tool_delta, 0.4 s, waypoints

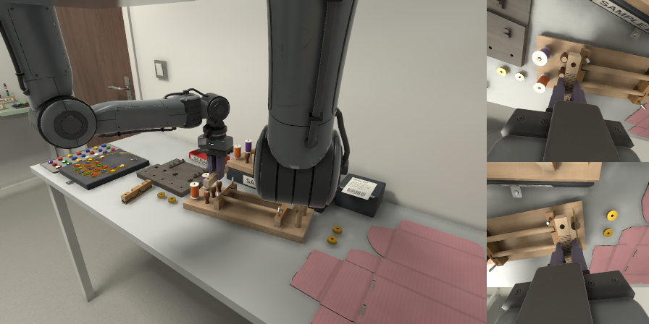R 146 392 655, 0 100 0, 91 0 -42, 17. L -80 392 761, 0 100 0, 91 0 -42, 17. Base. Camera 503, 0 42 91, 100 -1 0

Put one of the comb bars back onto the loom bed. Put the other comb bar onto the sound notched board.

R500470511500500500483 L500530511500500500483 B500500500
